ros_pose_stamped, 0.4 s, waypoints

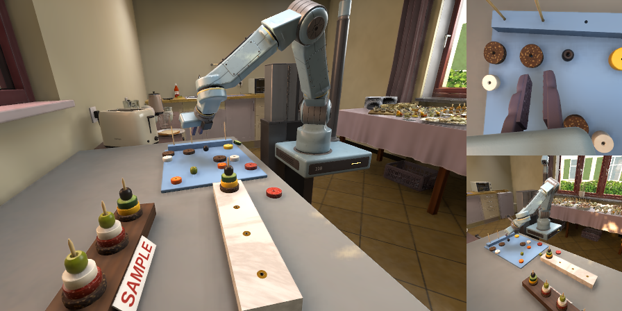R 113 -512 103, -64 -19 -74, -28 96 0, 16. Camera 903 -577 269, -92 22 -32, 24 97 -4
pose: {position: {x: 0.1129, y: -0.5118, z: 0.1034}, orientation: {x: 0.134, y: -0.924, z: 0.050, w: 0.355}}
gripper: {position: 0.0158}

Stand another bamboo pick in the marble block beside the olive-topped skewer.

pose: {position: {x: 0.0362, y: -0.5253, z: 0.0870}, orientation: {x: 0.126, y: -0.925, z: 0.047, w: 0.356}}
